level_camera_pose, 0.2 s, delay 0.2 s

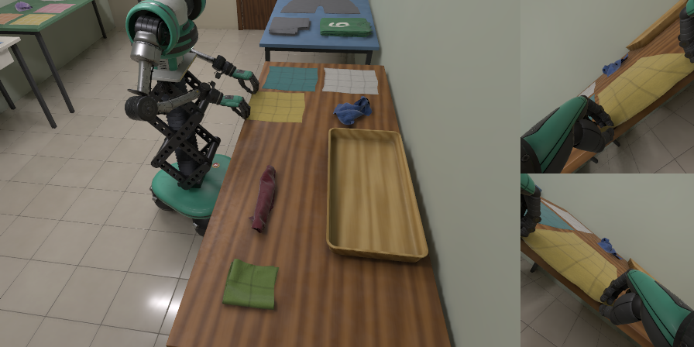R -106 890 1435, 41 91 -1, 91 -41 -3, 5, tips 15 38 125, 21 56 126, 4 59 125, -13 52 122, -28 54 110. L -70 889 1654, 39 92 -9, -89 40 23, 0, tips 16 -43 122, 21 -57 124, 4 -60 124, -13 -57 122, -28 -59 110. Base. Camera 1680, -2 66 75, 100 3 0
R474722609541591499591459497005t500500500i500500500m500500500r500500500l500500500 L482722664539592491411540523000t500500500i500500500m500500500r500500500l500500500 B500500500

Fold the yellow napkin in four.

R474722609541591499591459497000t500509499i500491499m500492499r500496500l500496500 Lt499500503i500506501m500507501r500510499l501510499
